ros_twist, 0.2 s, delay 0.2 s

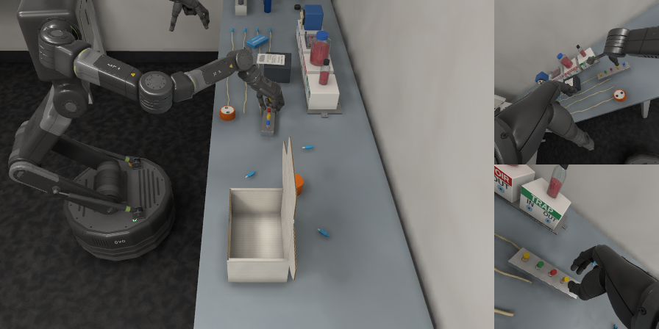R 671 -284 90, 0 0 -100, 96 -30 0, 20, tips 15 30 124, 24 65 125, 6 65 125, -10 40 66, -21 39 60. L 429 -86 325, 0 1 -100, -100 0 0, 96, tips 15 12 123, 23 -106 124, 6 -106 125, -10 -40 66, -21 -39 60. Base. Camera 349 -1420 1018, 14 68 -72, 98 -21 0

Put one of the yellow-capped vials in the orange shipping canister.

right_twist: {linear: {x: -0.001, y: 0.002, z: -0.068}, angular: {x: 0.00, y: 0.00, z: 0.00}}
right_gripper: {position: 0.018}
right_thumb: {thumb_x: 0.000, thumb_y: 0.007, thumb_z: 0.000}
right_index: {index_x: 0.000, index_y: -0.010, index_z: 0.000}
right_middle: {middle_x: 0.000, middle_y: -0.007, middle_z: 0.002}
right_ring: {ring_x: 0.000, ring_y: 0.000, ring_z: 0.000}
right_little: {little_x: 0.000, little_y: 0.000, little_z: 0.000}
left_twist: {linear: {x: 0.000, y: 0.000, z: 0.000}, angular: {x: 0.00, y: 0.00, z: 0.00}}
left_gripper: {position: 0.096}
left_thumb: {thumb_x: 0.000, thumb_y: 0.000, thumb_z: 0.000}
left_index: {index_x: 0.000, index_y: 0.000, index_z: 0.000}
left_middle: {middle_x: 0.000, middle_y: 0.000, middle_z: 0.000}
left_ring: {ring_x: 0.000, ring_y: 0.000, ring_z: 0.000}
left_little: {little_x: 0.000, little_y: 0.000, little_z: 0.000}
cmd_vel: {linear: {x: 0.000, y: 0.000}, angular: {z: 0.00}}
